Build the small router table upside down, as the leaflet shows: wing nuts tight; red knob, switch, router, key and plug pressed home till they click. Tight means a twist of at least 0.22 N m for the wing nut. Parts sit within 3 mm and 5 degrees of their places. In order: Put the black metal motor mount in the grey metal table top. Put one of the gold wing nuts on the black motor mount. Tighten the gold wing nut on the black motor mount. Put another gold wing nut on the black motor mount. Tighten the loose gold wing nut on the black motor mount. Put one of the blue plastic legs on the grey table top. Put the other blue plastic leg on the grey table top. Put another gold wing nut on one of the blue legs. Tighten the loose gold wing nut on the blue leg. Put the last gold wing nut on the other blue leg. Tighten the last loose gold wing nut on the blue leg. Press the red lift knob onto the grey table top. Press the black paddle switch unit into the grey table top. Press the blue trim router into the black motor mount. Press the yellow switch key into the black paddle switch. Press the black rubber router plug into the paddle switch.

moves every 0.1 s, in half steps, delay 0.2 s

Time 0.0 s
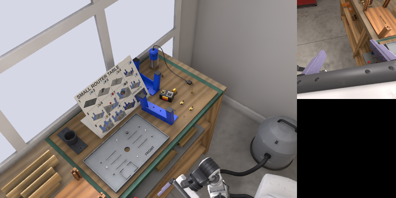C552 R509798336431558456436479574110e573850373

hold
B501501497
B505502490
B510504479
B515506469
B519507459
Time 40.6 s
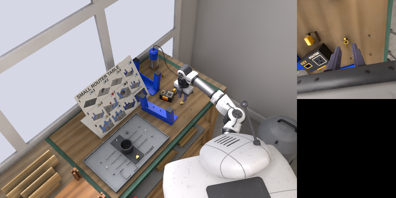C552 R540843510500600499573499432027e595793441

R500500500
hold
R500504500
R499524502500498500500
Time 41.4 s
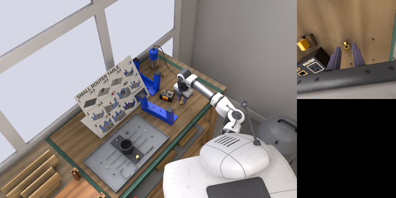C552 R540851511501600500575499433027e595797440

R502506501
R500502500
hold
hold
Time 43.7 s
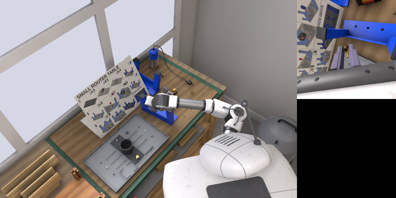C552 R488822480473582550593536490014e591786442

R409512437497476496500
R411516433484476487500
R414522430470476475500
R417528430463478467500
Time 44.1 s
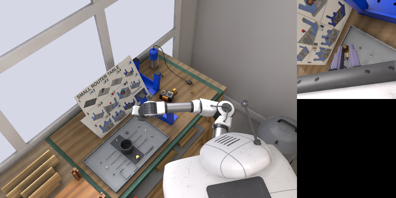C552 R471824468467583544594535505014e579786446

R422534430462480464500
R431542434467482465500
R441550444472484467500
R461554462481488476500
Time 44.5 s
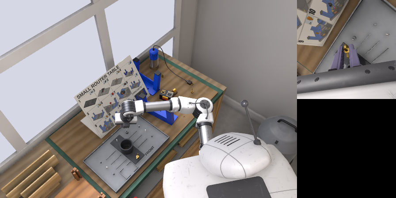C552 R451831452485598514598513515014e545784449

R479552480489492487500
R492540494494496495500e479530498
R498528499
R500514500
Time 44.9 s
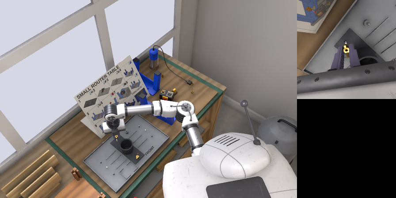C552 R444842445500600500597500522014e533790448

hold
hold
R501508503
R500514504500498500500
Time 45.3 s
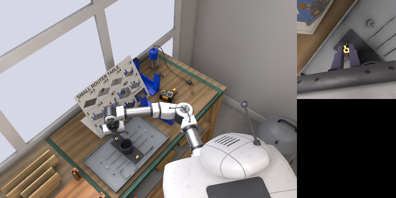C552 R444845444500600500597500523014e533791448

R500518504
R499516502503504499500
R499512502500524500500
R500504500500546500500
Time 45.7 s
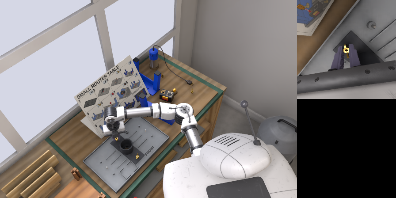C552 R444848445501600500597499523014e533792448

R500504500500558500500
R500502500500556500500
R500502500500536500500
hold
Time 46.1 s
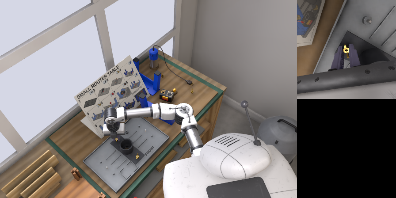C552 R444848445501600500600499496014e533792448

hold
R500502500500500500528
hold
hold
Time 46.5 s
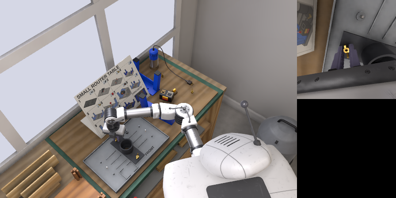C552 R444848445501600500598499480014e533792448

hold
hold
hold
hold
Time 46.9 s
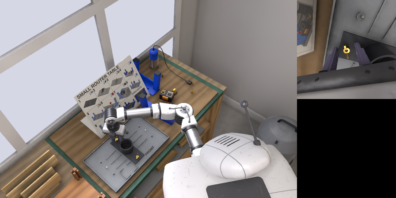C552 R444848445501600500598499480042e533792448

hold
R487490502
R478482500
R477486483
R480496469
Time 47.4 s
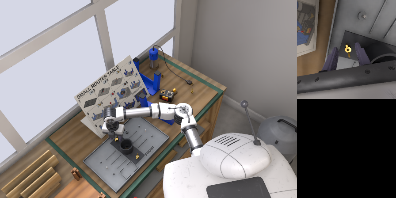C552 R442847445501600500598500480042e532792448

R471500478
R462500498
R468500517
R482500534
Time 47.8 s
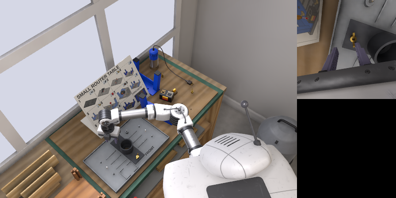C552 R437846442501600501598499480042e527790446

R501500546
R515502549
R529502535
R537500511
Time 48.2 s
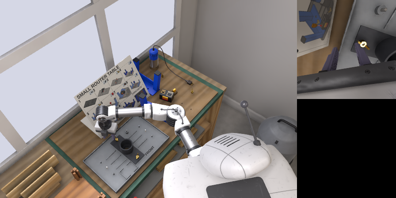C552 R434846449501600500598499480042e523790445

R532500490
R524500476
R507500456
R491500443
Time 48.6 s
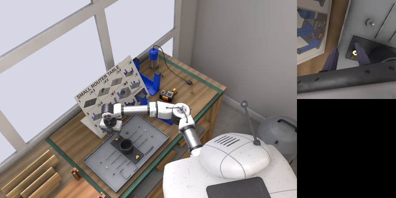C552 R440846450500600501598500480041e529790447

R474500455
R465500481
R465502502
R469502516
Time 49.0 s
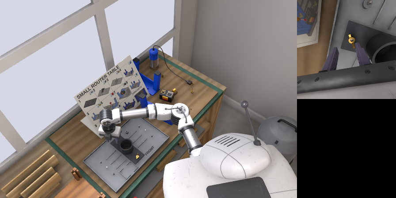C552 R437846441501600501598499480042e526790446

R486500540
R506500557e505508503
R522500548
R529500526
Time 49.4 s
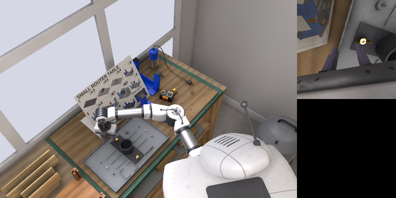C552 R433846447501600500598499480042e522790445

R534500504
R534500486
R522500466
R502500449
